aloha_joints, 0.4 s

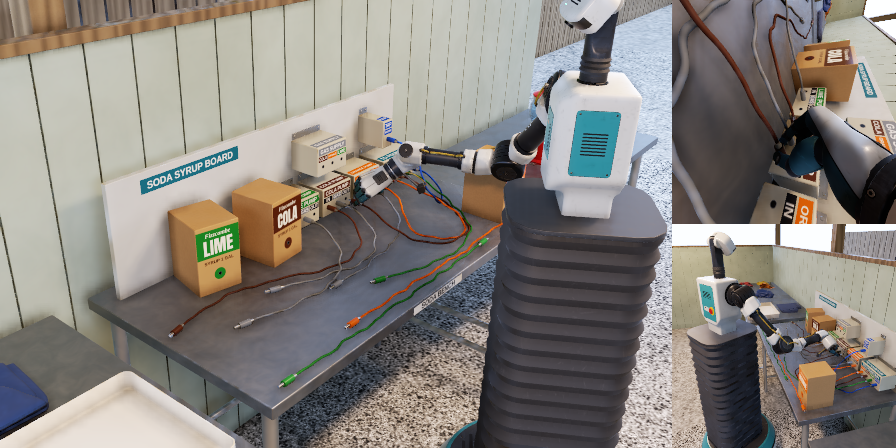R joints 16 33 72 62 -45 -96, 563 -455 61, 58 -34 -74, 51 86 0, 3, tips 15 34 124, 16 60 125, 7 45 62, -10 43 56, -22 42 51. Torso joints 432. Base. Camera 319 1708 1053, 13 -89 -44, -99 -15 1
[0.288, 0.577, 1.263, 1.089, -0.787, -1.675, 0.03, 0.015, 0.034, 0.124, 0.016, 0.060, 0.125, 0.007, 0.045, 0.062, -0.010, 0.043, 0.056, -0.022, 0.042, 0.051, 0.432, 0.000, 0.000, 0.000]

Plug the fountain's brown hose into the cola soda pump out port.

[0.323, 0.576, 1.218, 1.108, -0.809, -1.708, 0.00, 0.017, 0.047, 0.120, 0.018, 0.047, 0.121, 0.007, 0.045, 0.062, -0.010, 0.042, 0.056, -0.022, 0.042, 0.051, 0.433, 0.000, 0.000, 0.000]
